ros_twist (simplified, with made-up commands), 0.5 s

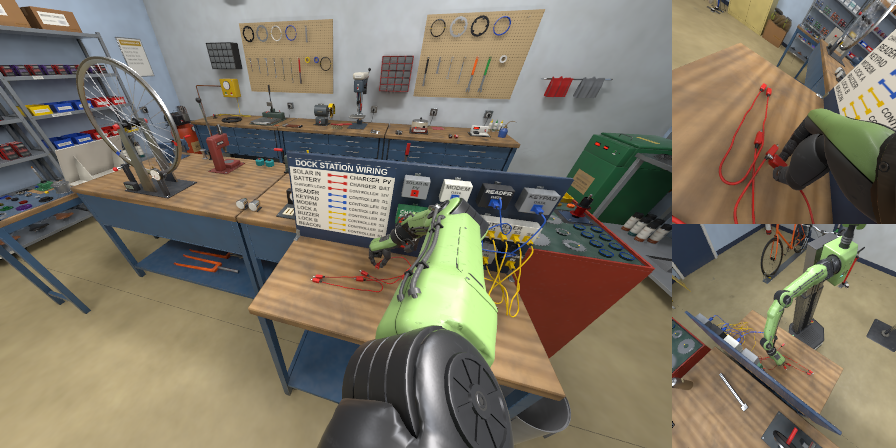R 262 -689 73, -5 1 -100, 99 14 -4, 2, tips 15 35 124, 16 58 125, 7 45 63, -10 43 55. Base. Head -60 36. Camera 94 -76 702, 41 -70 -58, -86 -50 0

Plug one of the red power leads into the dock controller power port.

twist: {linear: {x: 0.000, y: 0.004, z: 0.012}, angular: {x: 0.04, y: 0.01, z: 0.02}}
gripper: {position: 0.000}
thumb: {thumb_x: 0.001, thumb_y: -0.014, thumb_z: 0.007}
index: {index_x: -0.003, index_y: 0.013, index_z: 0.008}
middle: {middle_x: 0.000, middle_y: 0.000, middle_z: -0.002}
ring: {ring_x: 0.000, ring_y: 0.000, ring_z: 0.000}
cmd_vel: {linear: {x: 0.000, y: 0.000}, angular: {z: 0.000}}
head: {pan: 0.00, tilt: 0.00}
